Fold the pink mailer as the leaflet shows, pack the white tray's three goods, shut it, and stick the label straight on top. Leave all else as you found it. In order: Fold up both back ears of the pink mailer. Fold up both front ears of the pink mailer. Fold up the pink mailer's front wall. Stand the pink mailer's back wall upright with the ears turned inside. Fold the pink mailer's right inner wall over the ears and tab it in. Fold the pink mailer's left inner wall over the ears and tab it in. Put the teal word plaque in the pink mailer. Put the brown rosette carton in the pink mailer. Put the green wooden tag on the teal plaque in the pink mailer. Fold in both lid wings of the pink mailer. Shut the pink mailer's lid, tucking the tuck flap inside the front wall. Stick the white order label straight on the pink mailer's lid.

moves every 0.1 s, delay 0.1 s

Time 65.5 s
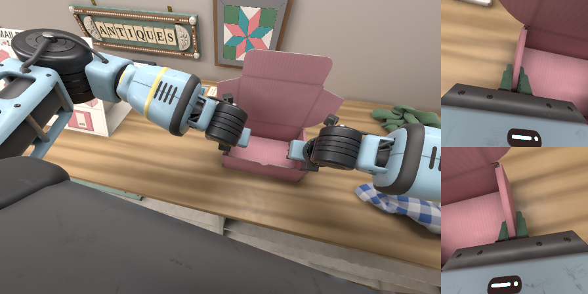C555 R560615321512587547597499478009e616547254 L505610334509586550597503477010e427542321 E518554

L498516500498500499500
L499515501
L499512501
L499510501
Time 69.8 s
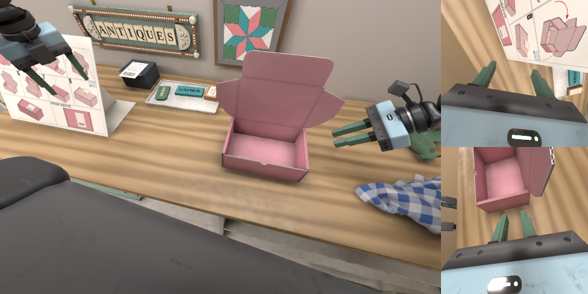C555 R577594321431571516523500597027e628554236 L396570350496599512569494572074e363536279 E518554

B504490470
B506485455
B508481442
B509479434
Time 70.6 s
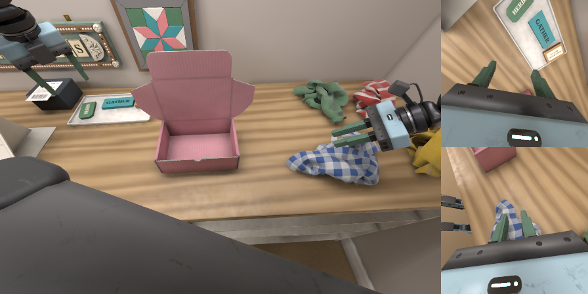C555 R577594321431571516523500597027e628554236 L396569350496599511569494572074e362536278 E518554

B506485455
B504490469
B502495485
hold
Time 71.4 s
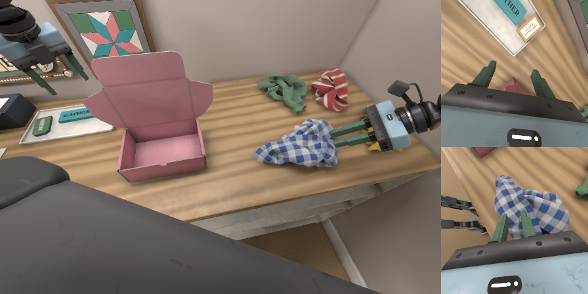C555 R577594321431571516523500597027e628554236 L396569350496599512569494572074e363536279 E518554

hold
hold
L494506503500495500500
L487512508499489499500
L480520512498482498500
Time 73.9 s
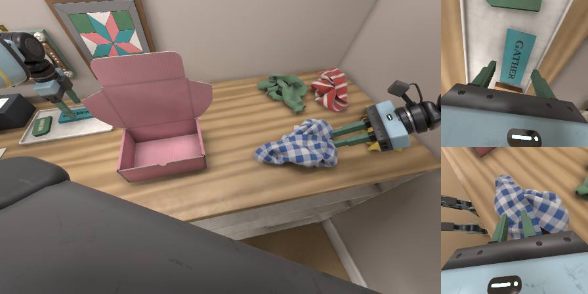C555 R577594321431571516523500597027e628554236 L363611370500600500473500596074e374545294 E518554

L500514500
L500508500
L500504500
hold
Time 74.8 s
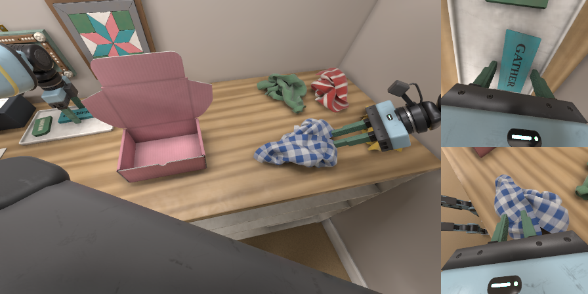C555 R577594321431571516523500597027e628554236 L363615369500600500472500596071e375546295 E518554

hold
L500500500500500500497
hold
L500500500500500500497
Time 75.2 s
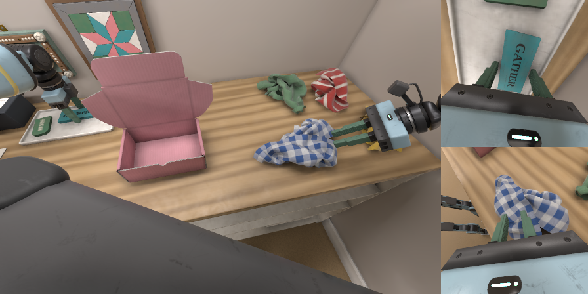C555 R577594321431571516523500597027e628554236 L363615369500600500473500596065e375546295 E518554

hold
L500500500500500500497
hold
L500500500500500500497
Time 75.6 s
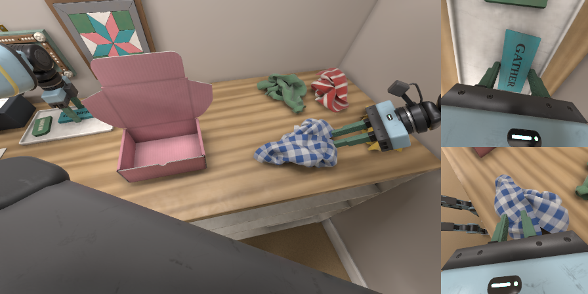C555 R577594321431571516523500597027e628554236 L363615369500600500473500596059e375546295 E518554

hold
L500500500500500500497
hold
L500500500500500500497
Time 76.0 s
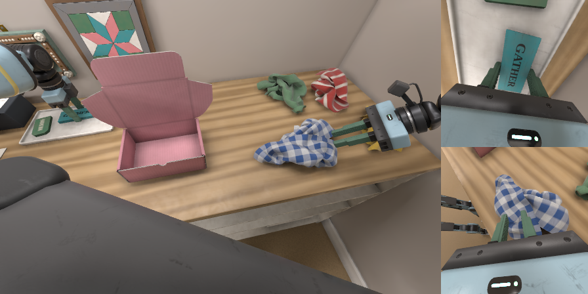C555 R577594321431571516523500597027e628554236 L363615370500600500473500596054e375546295 E518554

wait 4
L500491500
L501481499
L504471495500501500500
L509466488500504500500
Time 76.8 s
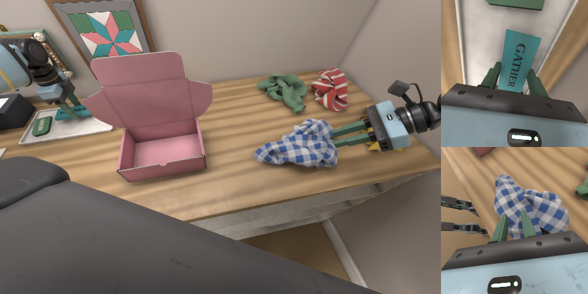C555 R577594321431571516523500597027e628554236 L363608369500600500473500596054e372544293 E518554

L517466478500510500500
L525470470500515500500
L531471464500519500500
L535471458499521499500
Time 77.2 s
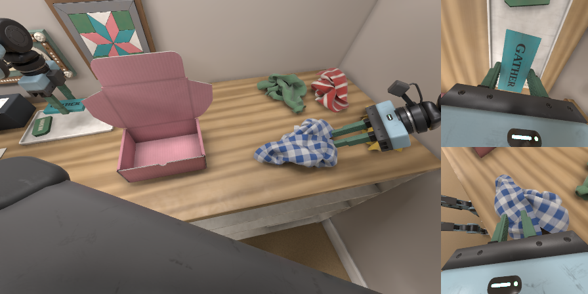C555 R577594321431571516523500597027e628554236 L373594356499600501494499600054e363541280 E518554

L537470456499522499500
L537471455499522499500
L537471455499522499500
L538471454499522500500
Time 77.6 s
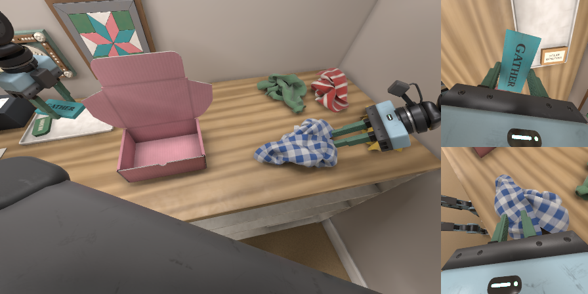C555 R577594321431571516523500597027e628554236 L389581337500600501526499597054e357540268 E518554

L538470455499522500500
L539470455499522499500
L544478461499523499500
L552489469498525499500
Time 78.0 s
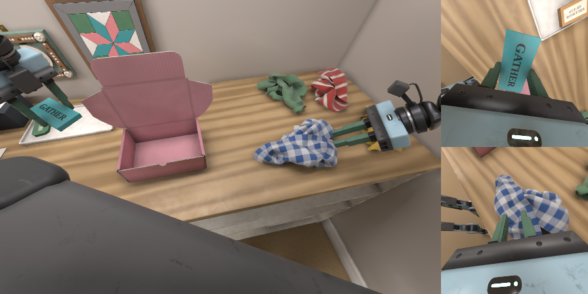C555 R577594321431571516523500597027e628554236 L406570318499600502556499583054e356539265 E518554

L558504484498525500500
Re500501500 L560518498499523500500e520491541
L562526505499522499500e526489546
L562526507499522499500
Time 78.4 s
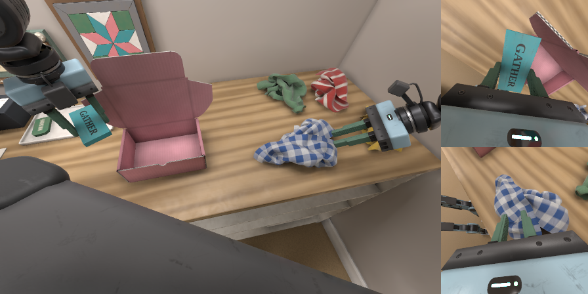C555 R577594321431571516523500597027e628554236 L431575315499600501581500559054e364536281 E518554

L559526506499522499500
L555525506500520499500
L549522505500517499500
L540518504500514499500e533498528
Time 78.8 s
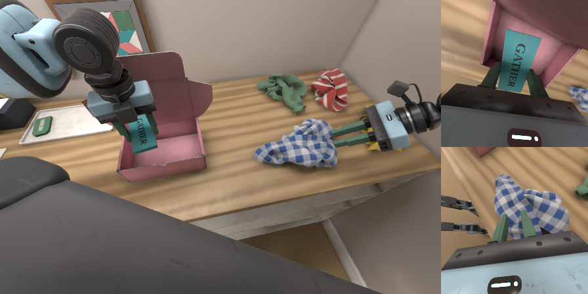C555 R577594321431571516523500597027e628554236 L454586317499600500595500532054e380536299 E518554

L530513503500511499500e526500520
L521508502500507499500e518501513
L511505501500504500500
hold
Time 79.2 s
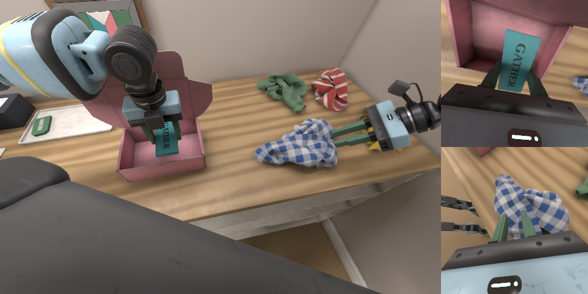C555 R577593321431571516523500597027e628554236 L464590318500600500598500521054e388535306 E518554

hold
L500500500
hold
L500506505
L498515511
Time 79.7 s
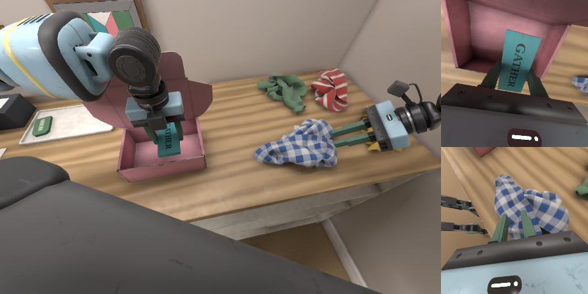C555 R577594321431571516523500597027e628554236 L464590318500600500598500521054e388536306 E518554

L497526513
L497535513
L499539509
L500538504
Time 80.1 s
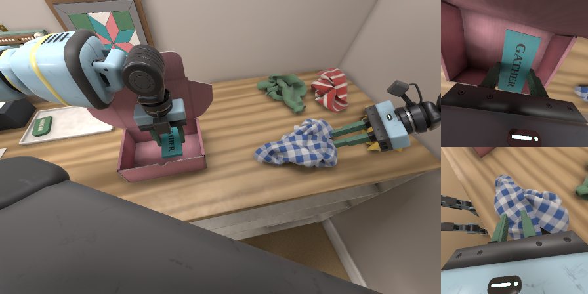C555 R577594321431571516523500597027e628554236 L463603324500600500598500521054e389542307 E518554

L500532500e502510501
L499523500
L500513500
L500507500500501500515
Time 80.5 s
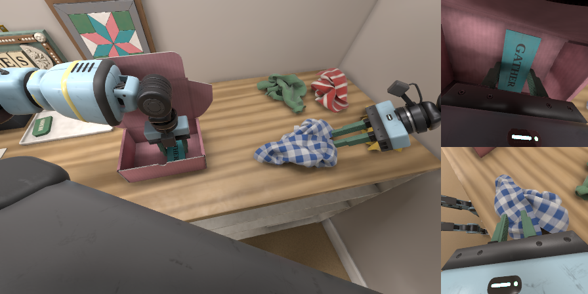C555 R577594321431571516523500597027e628554236 L463615324500600500598500521054e389546307 E518554

L500503500
hold
hold
hold
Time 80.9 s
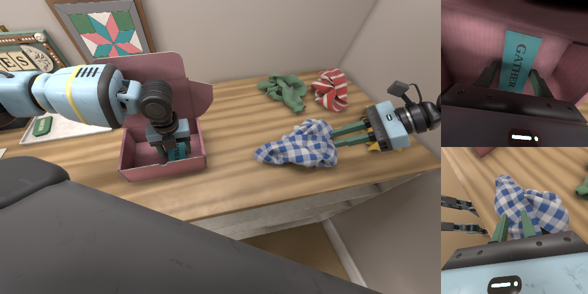C555 R577594321431571516523500597027e628554236 L463616324500600500598500520069e389546307 E518554

hold
L500491499
L501480499
L501469498
L500460498500500500506
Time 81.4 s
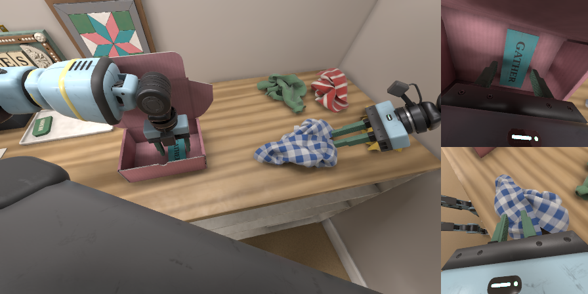C555 R577594321431571516523500597027e628554236 L463609324500600500598500520069e389544307 E518554

L495450497
L486448495e487478490
L465466493e470487476
L444488490e454499460
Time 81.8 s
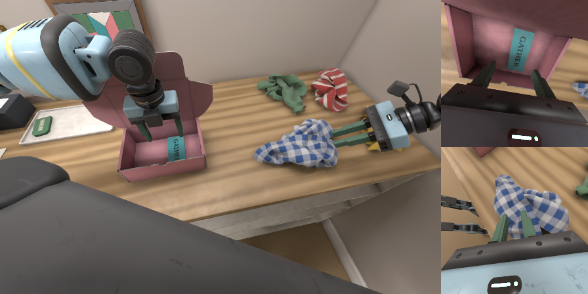C555 R577594321431571516523500597027e628554236 L455589322500600501598500520075e381536301 E518554

L434502489e450507449
L433507489e455511444
L434507490
L435508489
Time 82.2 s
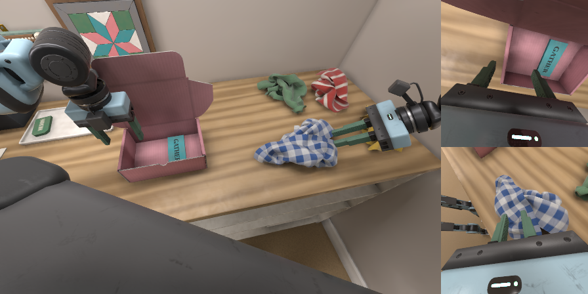C555 R577594321431571516523500597027e628554236 L427591317501600501598499520075e361540277 E518554

L434508489
L434507489
L434507490499500501500e487508447
L437507495e492507457
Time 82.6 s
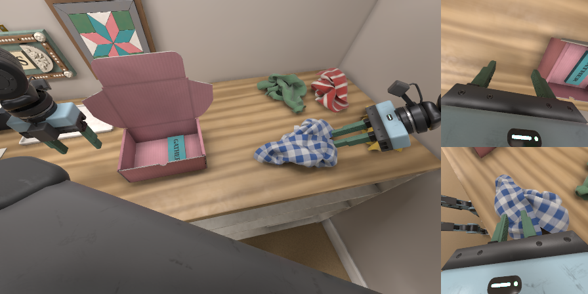C555 R577593321431571516523500597027e628554236 L399594312500600500598500520075e352542251 E518554

L452507517e497504488
L468506541
L486506558
L499505565
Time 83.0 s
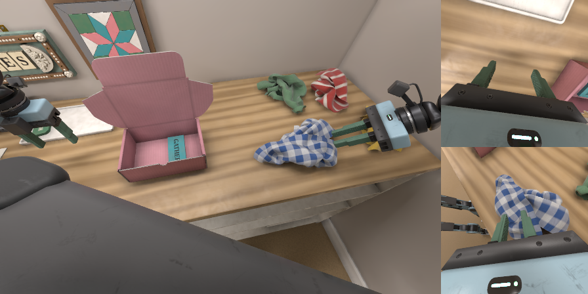C555 R577594321431571516523500597027e628554236 L383597327501600500598499520075e353543256 E518554

L505504568
L506503567
L507503566
L507503561e534496554
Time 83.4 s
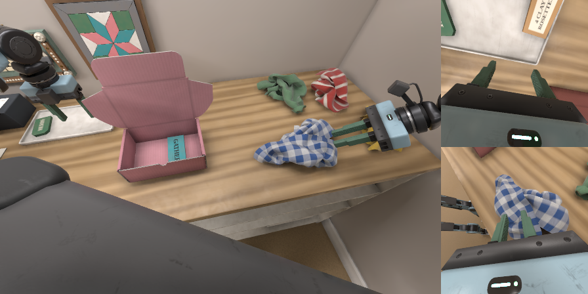C555 R577594321431571516523500597027e628554236 L384598355500600499598500520075e364541281 E518554

L506502552e533496543
L505501542e531497537
L504502530
L504501521
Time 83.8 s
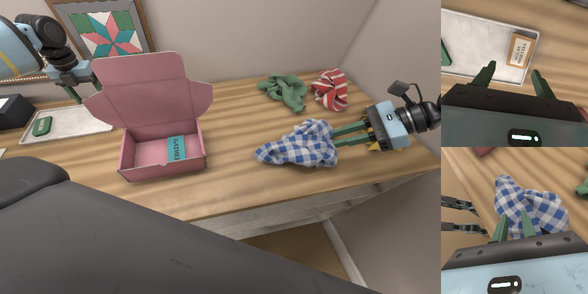C555 R577594321431571516523500597027e628554236 L385599373500600499598500520075e377540297 E518554

L503500511
L502500504
hold
hold
L501509501500502500500
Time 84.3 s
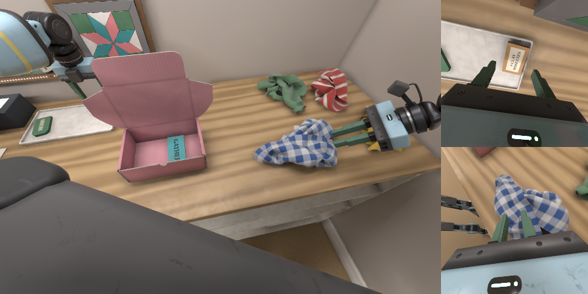C555 R577594321431571516523500597027e628554236 L386599376500600500598500520075e379540299 E518554

L500518502
L500523502500502500500
L500524501
L500520500
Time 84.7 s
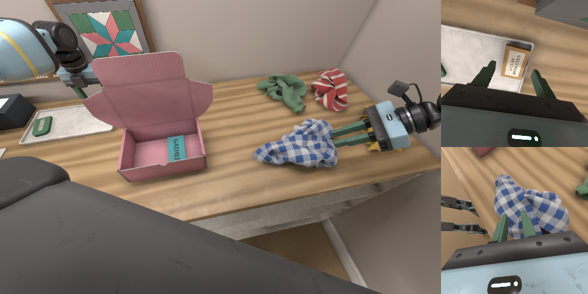C555 R577594321431571516523500597027e628554236 L386607377500600500599500517075e380544300 E518554

L500514500
L500508500
L501505500
hold
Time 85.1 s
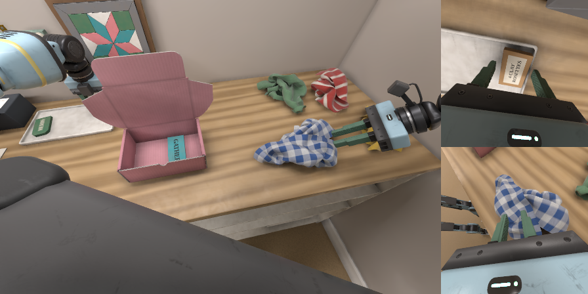C555 R577594321431571516523500597027e628554236 L386612377500600500599500517075e381546301 E518554

L500501500
L500500500500500500497
L500500500
hold
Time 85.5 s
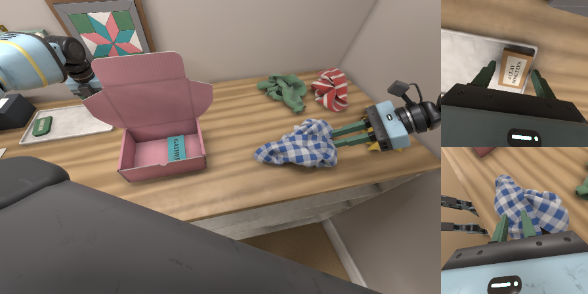C555 R577594321431571516523500597027e628554236 L386613377500600500599500517072e381546301 E518554

L500500500500500500497
hold
L500500500500500500497
hold
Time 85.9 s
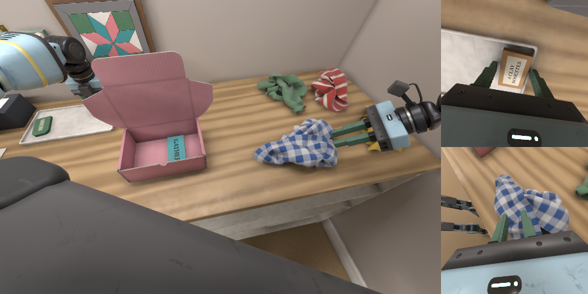C555 R577594321431571516523500597027e628554236 L386613377500600500599500517066e381546301 E518554

L500500500500500500497
hold
L500500500500500500497
hold
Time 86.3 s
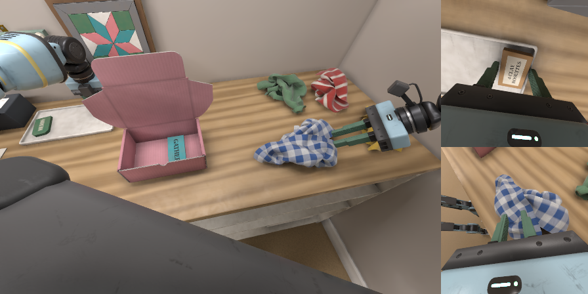C555 R577594321431571516523500597027e628554236 L386613377500600500599500517060e381546301 E518554

L500500500500500500497
hold
L500500500500500500497
hold
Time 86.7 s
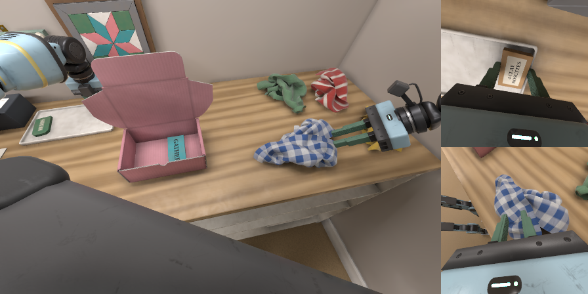C555 R577594321431571516523500597027e628554236 L386613377500600500599500517055e381546301 E518554

L500500500500500500497
hold
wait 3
L500490500
L500480498
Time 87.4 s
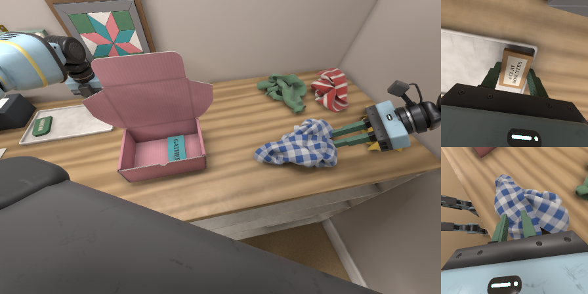C555 R577594321431571516523500597027e628554236 L386611377500600500599500517054e381545301 E518554

L500470490
L500466480
L501471465
L502480452
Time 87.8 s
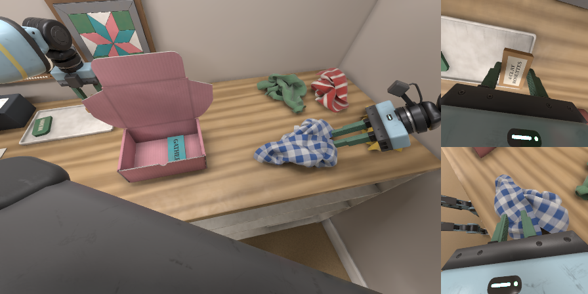C555 R577594321431571516523500597027e628554236 L386599368500600501599500517054e372541292 E518554

L502483443
L502483437
L503483434499499499500
L503484433
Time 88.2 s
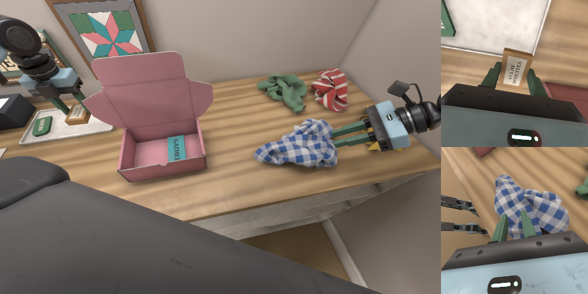C555 R577594321431571516523500597027e628554236 L387591341500600501598500517054e358541270 E518554

Re500501500 L505484433499499500500e482508447
L508484435e487512450
L526490451499499499500
L549498471
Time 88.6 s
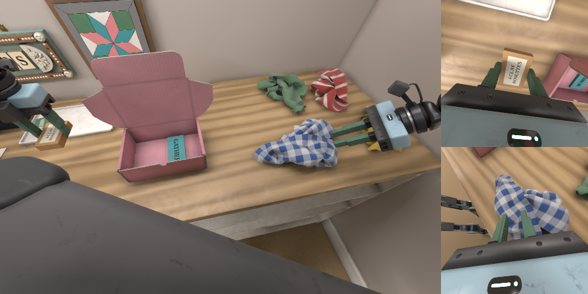C555 R577593321431571516523500597027e628554236 L393585316500600501598500519054e353544251 E518554

L564504489
L569507499
L568508501500499499500
L565507502500499499500
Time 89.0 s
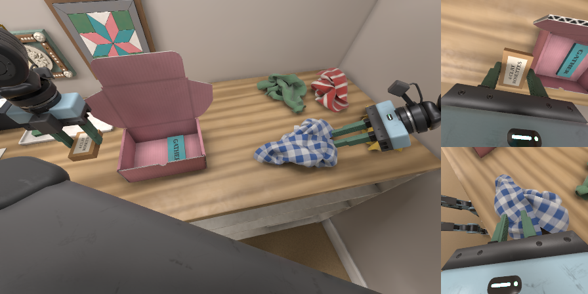C555 R577594321431571516523500597027e628554236 L420587312499600501598500520054e357540269 E518554

L557506502e526491552
L547505501
L535504501
L524503501
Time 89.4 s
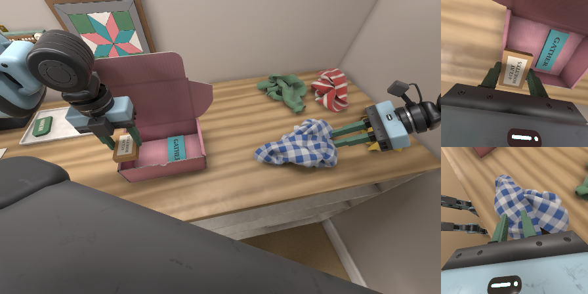C555 R577594321431571516523500597027e628554236 L441590313499600500598501520054e368538288 E518554

L513501501
hold
hold
L500500500
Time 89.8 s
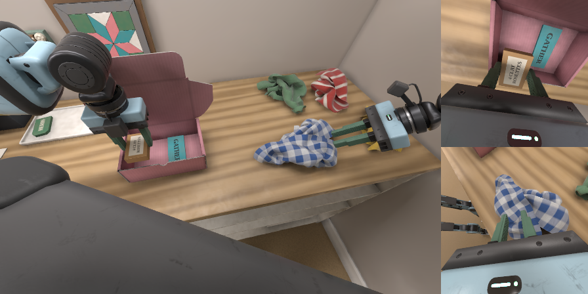C555 R577594321431571516523500597027e628554236 L444590313500600500598500520054e371538291 E518554

hold
L500502502
L498510506
L497519511
L497529513500499500500
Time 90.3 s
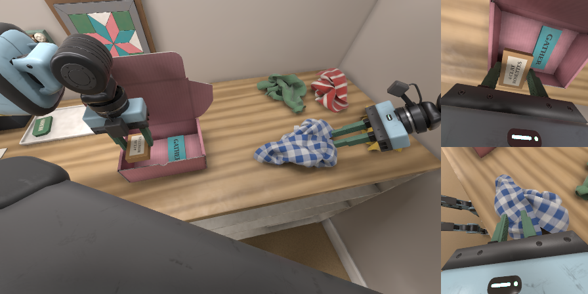C555 R577594321431571516523500597027e628554236 L444593315500600500598500520054e371539291 E518554

L498534511
L499535506
L500532502e503507503
L500524500e503502503
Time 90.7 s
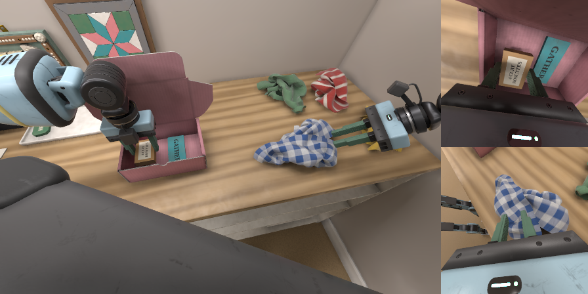C555 R577594321431571516523500597027e628554236 L443607319500600500598500521054e372543292 E518554

L500515500e501503501
L500508500
L500504500500500500515
hold
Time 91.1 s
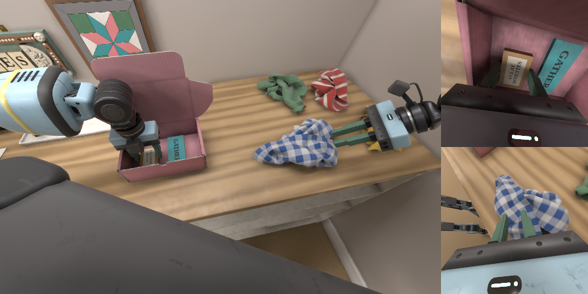C555 R577594321431571516523500597027e628554236 L443613319500600500598500521054e372544292 E518554

hold
hold
hold
hold
L500491500
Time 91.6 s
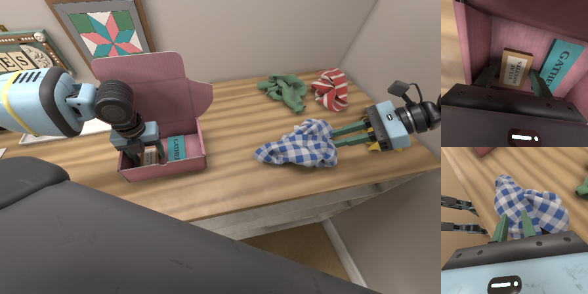C555 R577594321431571516523500597027e628554236 L443613319500600500598500521069e372544292 E518554

L500480499
L500469498
L499460497500500500497
L492453494
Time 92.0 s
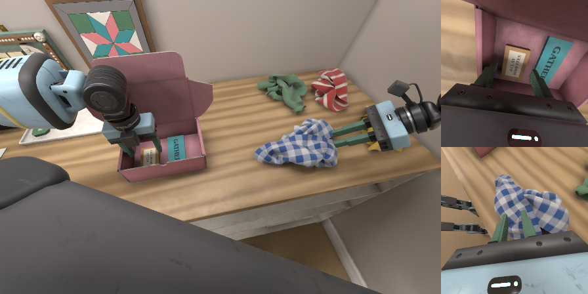C555 R577594321431571516523500597027e628554236 L443601318500600500598500521066e371541291 E518554

L480453491500499500497
L461470485500498500500
L444489481499497501497
L436500478499497501500
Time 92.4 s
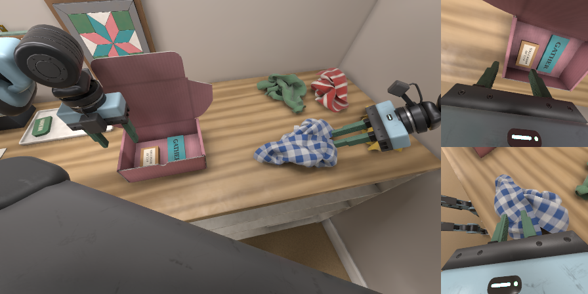C555 R577594321431571516523500597027e628554236 L427587312500600500597500523060e360540275 E518554

L436503478500497500497e472512429
L437503478500497500500e481515429
L436502478499497501500e488514432
L436502479499497501500e495511436
